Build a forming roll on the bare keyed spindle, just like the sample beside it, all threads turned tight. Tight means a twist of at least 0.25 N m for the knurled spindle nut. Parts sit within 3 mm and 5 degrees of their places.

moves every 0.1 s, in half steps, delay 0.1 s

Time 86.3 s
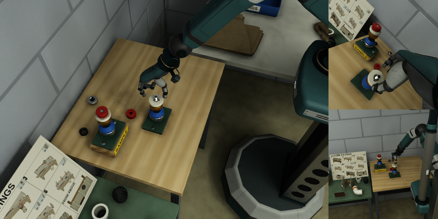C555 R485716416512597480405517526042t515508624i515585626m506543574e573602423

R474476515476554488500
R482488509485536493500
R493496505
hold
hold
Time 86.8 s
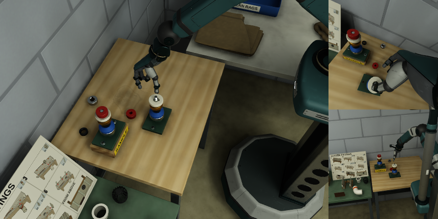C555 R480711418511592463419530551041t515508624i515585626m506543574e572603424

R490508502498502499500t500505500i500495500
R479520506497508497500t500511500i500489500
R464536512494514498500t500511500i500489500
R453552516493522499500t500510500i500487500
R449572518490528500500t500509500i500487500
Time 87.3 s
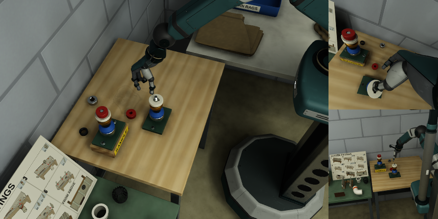C555 R475716419509591459424533556026t515518625i515575626m506543574e565611425

R455586517488530498500t500509500i501487500
R469590513490528500500t500510500i500493500
R484584510492524501500t500501499i500496499
R495560506494518501500t500506498i501491497m500500498
R499536502496510502500t500501499i500497499m499500500
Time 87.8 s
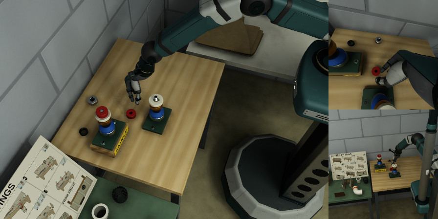C555 R466738422500587450440540569008t515528624i515561625m507543574e556629427

R500516500499506502500t501507499i501494498m500500499
R502508501t501512497i501491497m500500497
Rt501514496i502487495
R500500503500500500500i502491497m500500497
R500500500t500494502i499508503m500500503
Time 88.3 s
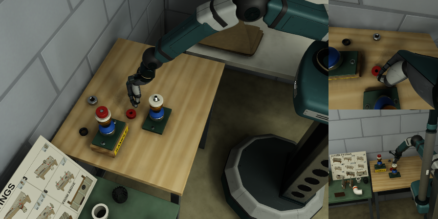C555 R465742422497586449443541571000t516539622i517550622m506543571e556631427

Rt500496502i499507502m500500501
Rt499495503i498509503m500500503
R494508495m500500502
R489518491500498500500t500499501
R486526489
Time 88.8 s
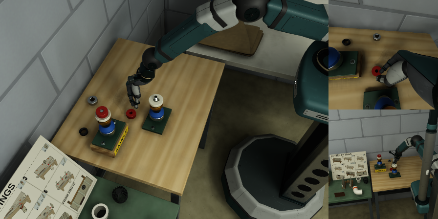C555 R465743422498586449443541571003t515533625i516559626m506543574e555633426

R488530490500498500500i500501500
R493530496
R497528500
R499522502
R497516503
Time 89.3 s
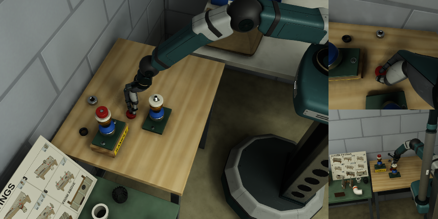C555 R462751420499586449442541570003t515533625i516560626m506543574e553641426

R488508511500502500500
R478502521500504500500
R471500526500504500500
R468502526500504500500
R467502527500504500500i499504501
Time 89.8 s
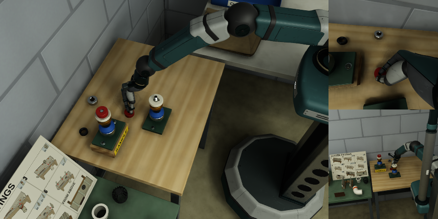C555 R457752424497586449443541572002t515533625i516558625m506543574e551648428

R469500529500504500500i499505501
R474500525i499506501
R480500518500502503500
R490498510i499506501
R495490503
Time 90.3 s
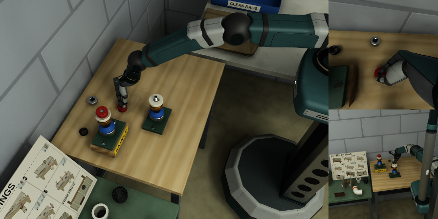C555 R451752430495586449445540573003t515533625i516559625m506543574e551657430

R499476502
R501464498i500501500
R503464500i500498500
R501472498i500497500
R500484500
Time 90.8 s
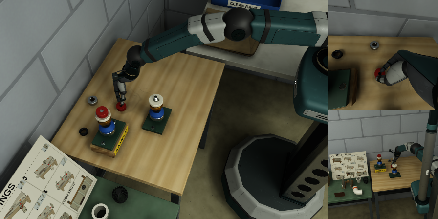C555 R451745430495586449445540573004t515533625i515562626m506543574e551650430

R500492500
hold
hold
hold
R498500499503494500500t500489500i500511500
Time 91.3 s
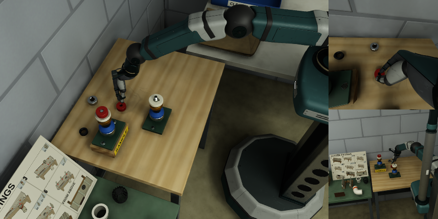C555 R450743430495586449445540573003t515533625i515560626m506543574e551649430

R497498500506484499500t500480500i500520500
R494498501513468500500
R493496499519454502500
R493496499523444506500
R493494499528438510500
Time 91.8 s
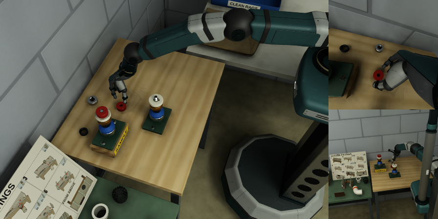C555 R450743431509592462423530556033t515514625i515580626m506543574e551652430

R494494498531436513500
R496496499533438517500
R498498499530448520500
R498498499525460520500
R501500498519474515500
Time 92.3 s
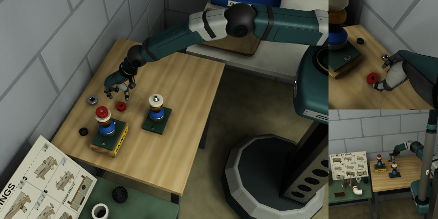C555 R448742432505600494401506515033t515513625i515580626m506543574e552645429

R501502498511484509500
R500500500506492505500
hold
hold
hold
R501508498
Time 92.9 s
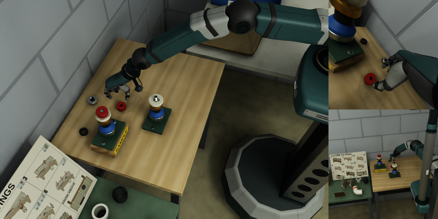C555 R448742432500600500400500507033t515513625i515580626m506543574e552643429

R501518498
R503530497
R504540498
R504546498
R501544498
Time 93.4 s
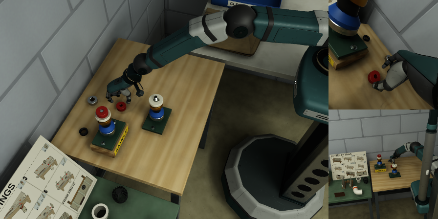C555 R449751431501600500400501507033t515513625i515580626m506543574e551650428

R500532500
R500518500
R500508500
R500504500
R500502500502500501500
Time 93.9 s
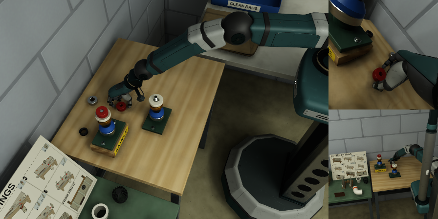C555 R449756431501600500400501507033t515513625i515580626m506543574e551654428

hold
R502500501500500500500
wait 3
Rt500506500i500495500
hold
Rt500506500i500495500
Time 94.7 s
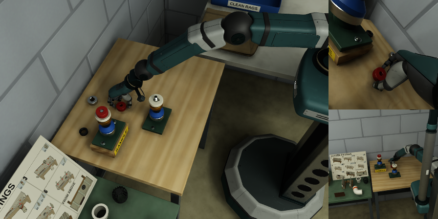C555 R449756431500600500400500507028t515517625i515577626m506543574e551654428

Rt500505500i500494500
Rt500504500i500493500
Rt500500499i500493500
Rt500502499i500496499
Rt500507499i500493498m500500498
Rt501513498i501490497m500500497
